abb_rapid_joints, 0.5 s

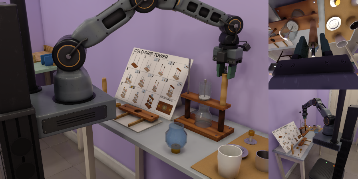R joints 25 49 65 0 67 -34, 588 -243 263, -1 0 -100, 16 -99 0, 35. Torso joints 548. Base. Camera -277 -985 588, 49 81 -33, 85 -52 -2
MoveAbsJ [24.7,48.9,64.5,0.1,66.9,-34.0], vmax, fine, tool0;
g_MoveTo 34.6;
Set_torso [548.5];
Set_base [0.0,0.0,0.0];

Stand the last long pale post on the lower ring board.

MoveAbsJ [21.9,37.7,73.4,0.1,69.1,-31.1], vmax, fine, tool0;
g_MoveTo 39.6;
